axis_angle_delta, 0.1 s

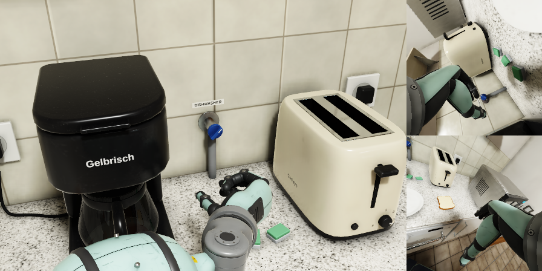R 380 56 1165, 0 0 -100, 100 0 0, 96, tips 15 -12 123, 21 106 124, 4 106 125, -13 107 122. L 581 546 1033, 56 81 -19, -82 57 -2, 23, tips 17 -6 125, 20 -44 118, 5 -44 116, -9 -31 78. Camera 73 291 1445, 76 44 -48, 49 -87 -2

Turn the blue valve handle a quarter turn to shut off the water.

right position: 0.0 0.0 0.0
left position: 4.2 1.8 -1.3; rotation: 0.92 0.35 0.19 15.6; gripper: 2.3; index: 0.0 0.0 0.0; middle: 0.0 0.0 0.0; ring: 0.0 0.0 0.0
